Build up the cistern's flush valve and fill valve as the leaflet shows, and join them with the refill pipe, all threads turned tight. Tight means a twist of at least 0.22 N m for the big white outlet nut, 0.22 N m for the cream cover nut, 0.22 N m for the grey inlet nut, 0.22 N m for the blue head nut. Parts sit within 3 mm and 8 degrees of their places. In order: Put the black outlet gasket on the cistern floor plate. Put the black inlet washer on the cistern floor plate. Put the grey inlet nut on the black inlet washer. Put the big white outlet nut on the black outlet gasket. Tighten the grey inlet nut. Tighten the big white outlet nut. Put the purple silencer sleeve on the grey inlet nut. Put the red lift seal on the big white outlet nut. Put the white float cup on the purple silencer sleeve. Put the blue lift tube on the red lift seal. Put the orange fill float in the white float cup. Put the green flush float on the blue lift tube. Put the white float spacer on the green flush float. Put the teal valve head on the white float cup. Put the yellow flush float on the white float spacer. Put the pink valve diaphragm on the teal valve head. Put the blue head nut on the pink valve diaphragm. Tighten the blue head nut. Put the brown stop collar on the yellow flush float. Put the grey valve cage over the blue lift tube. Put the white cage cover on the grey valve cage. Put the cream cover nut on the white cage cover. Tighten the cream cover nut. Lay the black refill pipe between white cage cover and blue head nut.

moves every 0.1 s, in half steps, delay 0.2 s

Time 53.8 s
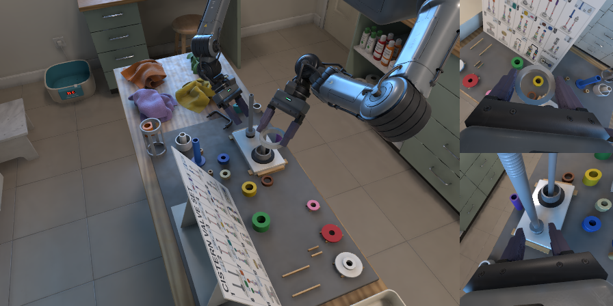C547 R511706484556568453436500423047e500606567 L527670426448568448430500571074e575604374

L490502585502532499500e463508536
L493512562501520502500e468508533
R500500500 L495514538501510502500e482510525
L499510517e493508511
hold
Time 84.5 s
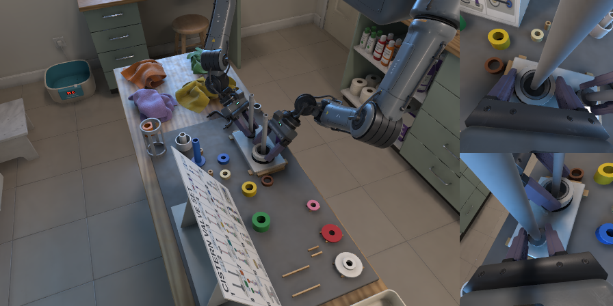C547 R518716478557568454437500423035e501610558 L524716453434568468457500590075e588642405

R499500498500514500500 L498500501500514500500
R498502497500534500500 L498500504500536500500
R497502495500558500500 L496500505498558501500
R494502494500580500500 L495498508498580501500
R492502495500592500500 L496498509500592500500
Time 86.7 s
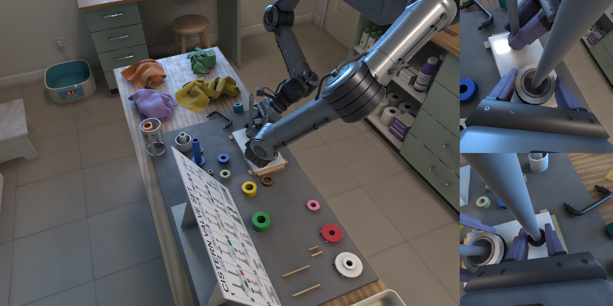C547 R514716479429568481473499596034e544649563 L527716456513568572599499484073e561604387

hold
hold
hold
hold
R497500499500480500500 L498500501500478500500
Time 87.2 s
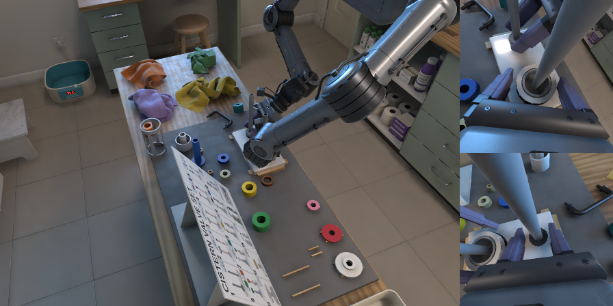C547 R514716479430568480473500596047e544649563 L526716456512568572599500484087e561604387

R497500495500444500500 L497502502500442500500
R501498495500418500500 L497502502500418500500
R507498496500406500500 L493500500500408500500
R509500495499402498500 L490498495501404502500
R511502498499404498500 L491498493501404502500
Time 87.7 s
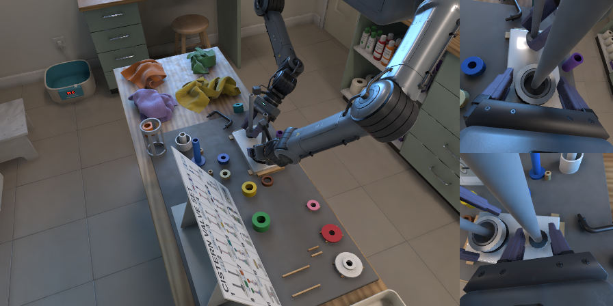C547 R514716477445568452433499574047e536642579 L525716457479569569596500530087e574608377

R510500501501404497500 L494500494500406500500
R510500501501404497500e426434482 L494500494501406502500e545566532
R507500503501404497500 L493498492499404503500
R507500503501404497500 L498500492500404500500
R508500505502404499500 L501502495500406500500
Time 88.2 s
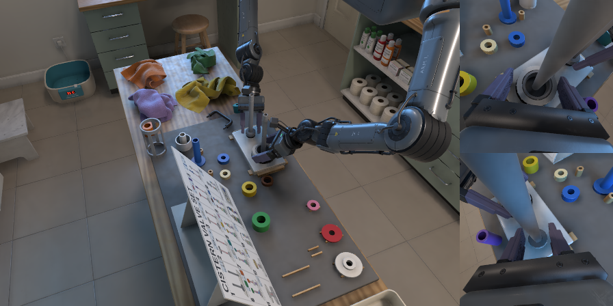C547 R517716477505568427400499493047e517622588 L523716455431568526536500593087e595623376

R507498503500408500500 L503500493498410501500
R500496504500424500500 L505500497498424501500
R497496502500458500500 L505502501500458500500
R499498498502486499500
R503502498
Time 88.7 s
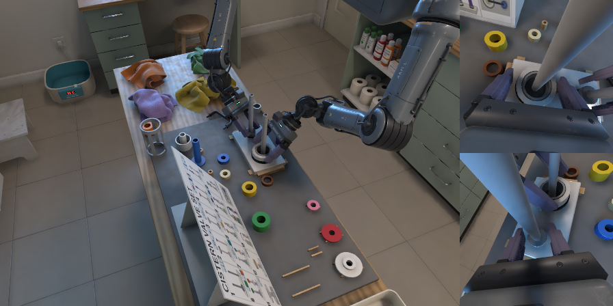C547 R518716478555568452435499424047e502611562 L524716453433568470459500591087e594643402

hold
hold
R500500500500500500479 L498500501500500500479
hold
hold
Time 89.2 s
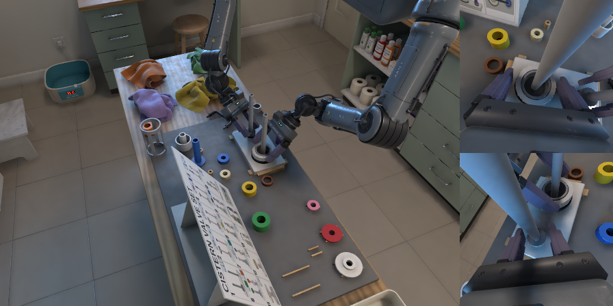C547 R518716478557568454437501423047e501611558 L524716453434568469457500590087e593645406

hold
hold
hold
hold
R498500497498516501500 L500500500500514500500
R497500495498538501500 L498500501500536500500
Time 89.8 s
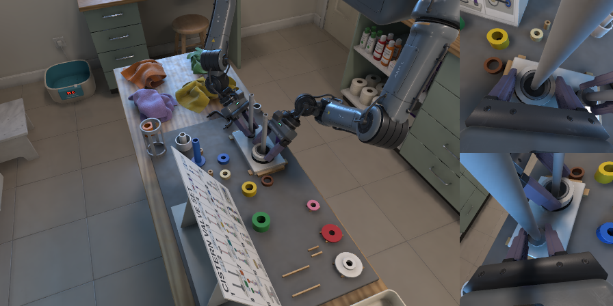C547 R518716478557568454437501423035e501610558 L524716453434568469457500590074e593645406

R496500493498560501500 L497498502498562501500e523452407
R496500493500580500500 L496498505498582501500
R493500492500590500500 L499498505498590501500
R491500496499592498500 L501498506498592501500
R492500498499594498500 L505500504497594499490
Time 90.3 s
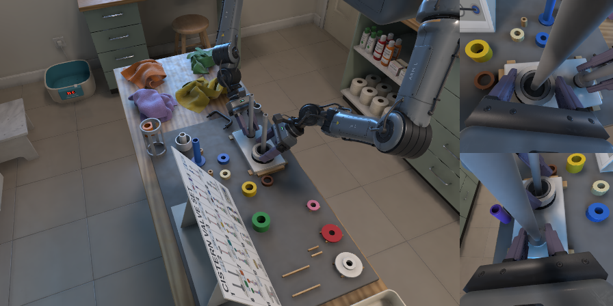C547 R518716477531568434410500457035e508616577 L523716454427568500500499600074e598635387

R490500499500594500500e563552523 L507500503497594499500e451426462
R491498501500592500500e560560494 L507500500498592501500
R491498501497592499500 L506500499498592501500
R494498501497592499500 L506500499498592501500
R493498504498590501500 L506500499498590501500
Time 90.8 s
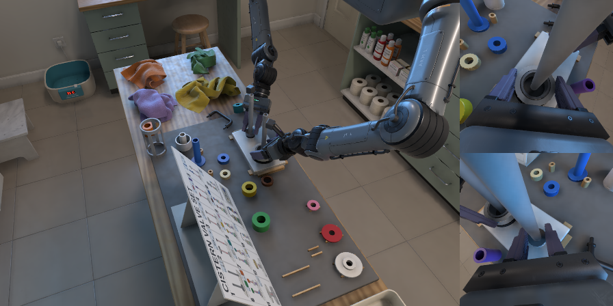C547 R515716477467569435410499544034e526630589 L525716456454568558578499563073e588615373

R496500505500578500500 L505500497498578501500
R498500504499560498500 L502500496498562501500
R499500503497538499500 L500500496499538503500
hold
hold
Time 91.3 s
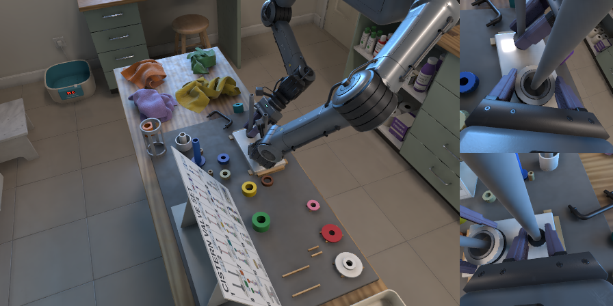C547 R514716479431568476466499594034e544648567 L527716457508568573600499490073e564606385

R502500499500500500513 L497500495498500501514
hold
hold
hold
hold
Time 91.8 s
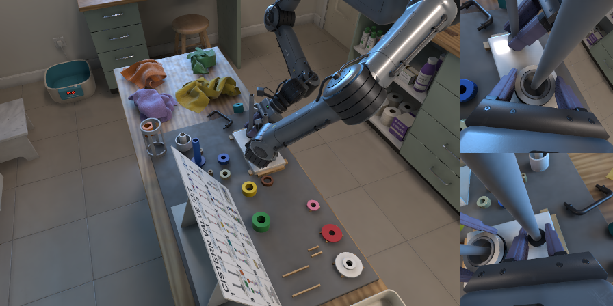C547 R514716479430568481473500596034e545650563 L527716457513567573599499484073e562605387

hold
hold
R498498497500476500500 L498500504499476503500
R498498492498438501500 L495500503498438501500
R501500495498414501500 L494500501500416500500
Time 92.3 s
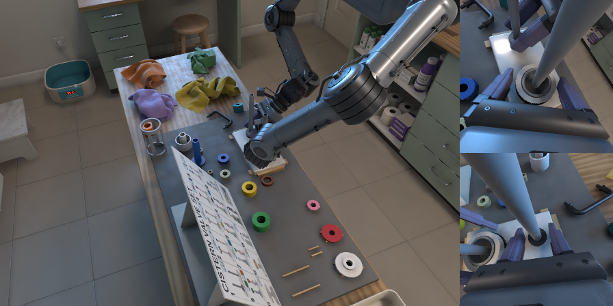C547 R514716479430568481473500596047e545650563 L526716456512568572599499484087e562605387

R510500497499406498500 L493500500501408502500e603536450
R511500496501404497500 L490500495501404502500
R510500497501404497500 L491498493500404500500
R512500500501404497500 L494498494500404500500
R510500501501404497500 L493498492501404502500
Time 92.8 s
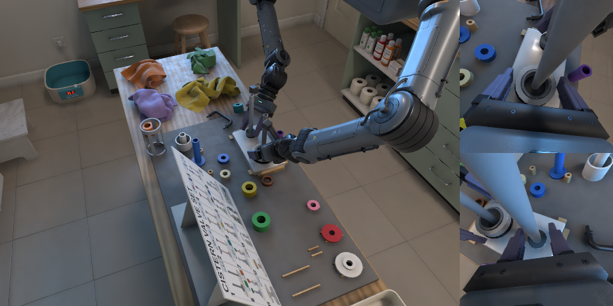C547 R515716477461568438415499552047e529633588 L525716456459568561583500556087e586614373

R508500502501404497500e426446451 L495500491501404502500e531578556
R508500502501404497500 L498500492498404501500e512584579
R507498503500404500500 L499498491498406501500e496584603
R506498506500408500500 L505502492500410500500e475576622
R503498505501426497500 L506502494500426500500e467556616
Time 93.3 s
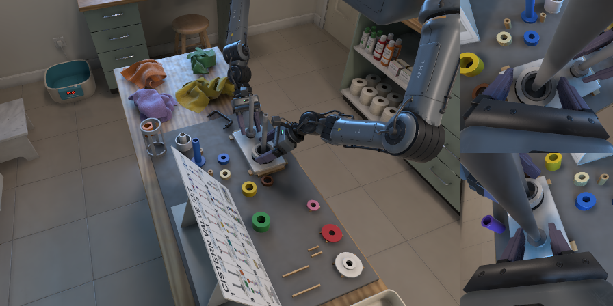C547 R517717477525568432406500465047e510617580 L523716454427568505507500600087e598633385

R498496501502460499500 L504500500500460500500
hold
hold
hold
R500500500500500500479 L498500501500500500479
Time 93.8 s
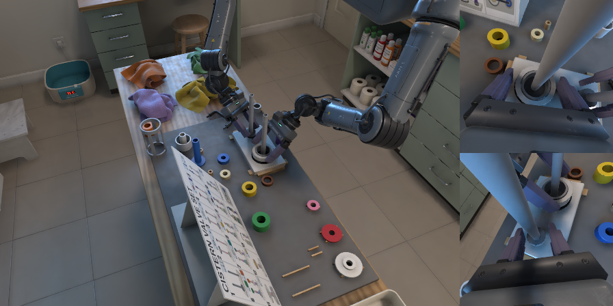C547 R518716478556568454437500423047e501611558 L524716452434569469457500590087e593644405

hold
hold
hold
hold
hold
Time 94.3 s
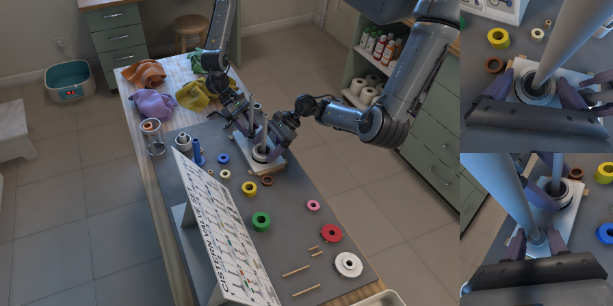C547 R518716478557568454437500423036e501611558 L524716453434569469457500590079e593645406

R497500499500508500500 L500500500498508501500
R498500497500528500500 L498500501498528501500
R497500495500552500500 L497500502500552500500
R494500494498574501500 L496500505500574500500
R492500495498586501500 L497498507498588501500
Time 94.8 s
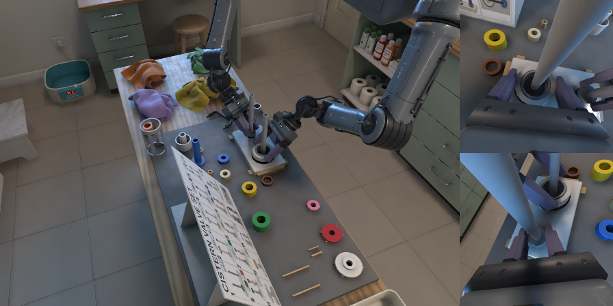C547 R518716478552568449429500429035e503612563 L524716453431568475466500594074e595643401

R491500496499592498500 L500498507498592501500
R489500497499594498500 L501500506498592501500
R490500499499592498500 L503500505498592501500e456426454
R490498499499592498500 L505500504498592501500
R491498501499592498500e564566478 L505500501497592499500
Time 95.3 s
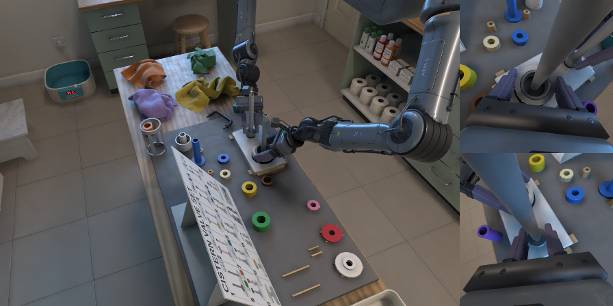C547 R516716477497568427400499503034e518623588 L524716455435568533545500589074e597624376

R492498502499592498500e565572449 L505500501497592499500
R494498501497590499500 L504500500498592501490
R495498503498584501500 L504500500499584503500
R497500502499568498500 L503500498499568503500
R498500501497548499500 L502500499498548501500
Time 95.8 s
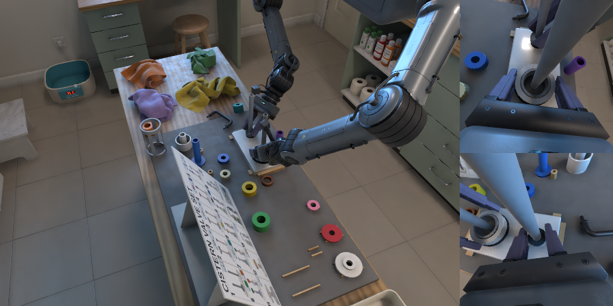C547 R514716478442568456439499579034e537642580 L526716456485568572598499521073e575609377

R500498500498524501500 L499500498498524501500
hold
hold
hold
hold
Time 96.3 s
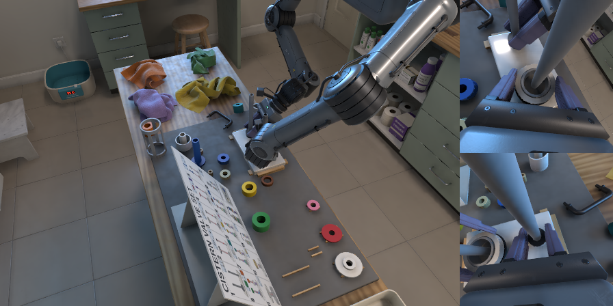C547 R514716479430568481473499596034e546650564 L527716456512568572599499484073e562605387

hold
R501498497500498500513 L497500499501500502514
hold
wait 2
R502500499
hold
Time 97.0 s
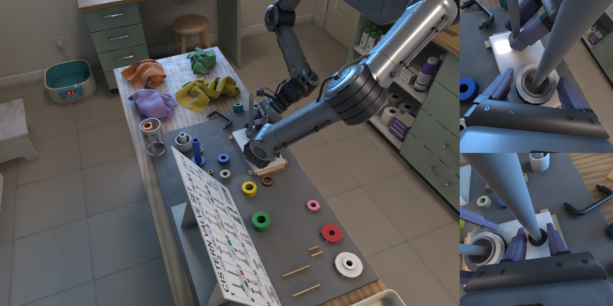C547 R514716479430568480473500596047e546650564 L526716456512568572599500484087e562605387

L501500502500498500500
R498500497500474500500 L498500501500472500500
R499500494498436501500 L496500500500436500500
R502500496500414500500 L497502502500414500500
R510500497499406498500 L493500500500408500500
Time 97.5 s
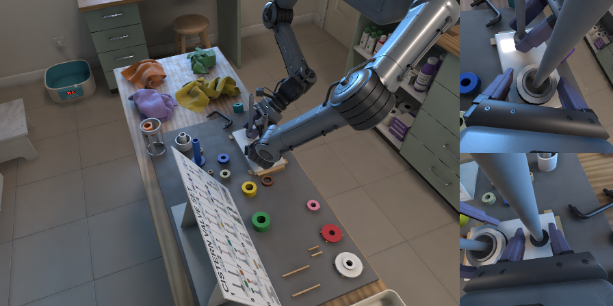C547 R514716478433568470459499591047e544648567 L526716456500568573600500500087e565606384

R509500495499404498500 L491498493500406500500e593540472
R509500499501402497500 L491498493500404500500e578548493
R510500501501402497500 L494498494500404500500e565560515
R509500504501404497500 L496500493501404502500e549570536
R509500504501404497500 L496500493499404503500
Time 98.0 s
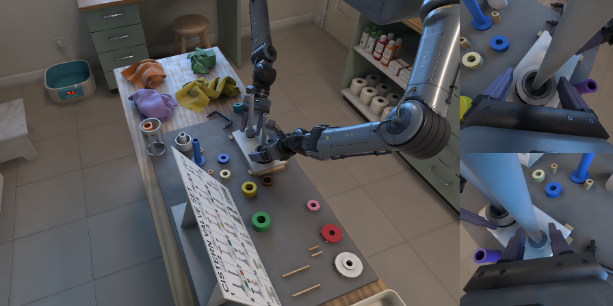C547 R516716477481568429403499525047e525629589 L524716455444569547564500577087e591617373

R508500502502404499500 L498500492498404501500
R507500503502406499500 L502500492500406500500
R506500506501406497500 L504502491500408500500
R501496506502428499500 L507502496500430500500
R497496502500466500500 L504500502500466500500
